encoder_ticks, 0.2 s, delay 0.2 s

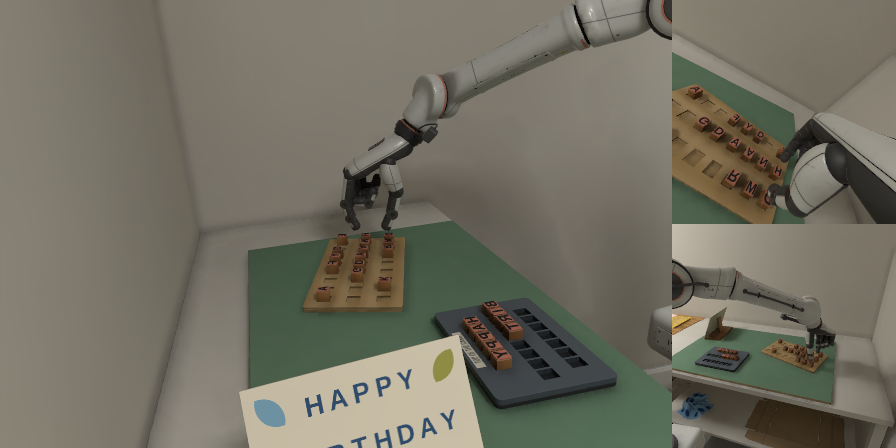R joints 51 22 91 19 39 -55, 552 -481 74, 4 -2 -100, 90 -43 4, 25, tips 22 34 177, 22 99 178, 9 62 105, -14 57 93, -31 56 84. Torso joints 410. Base. Camera 890 456 431, -25 -91 -34, -95 30 -9
2628,2295,3087,2265,2492,1418,25,22,34,177,22,99,178,9,62,105,-14,57,93,-31,56,84,410,0,0,2048

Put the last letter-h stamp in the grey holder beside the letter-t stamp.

2625,2320,3070,2272,2482,1418,18,22,38,177,22,94,178,9,62,105,-14,58,93,-30,55,84,410,0,0,2048
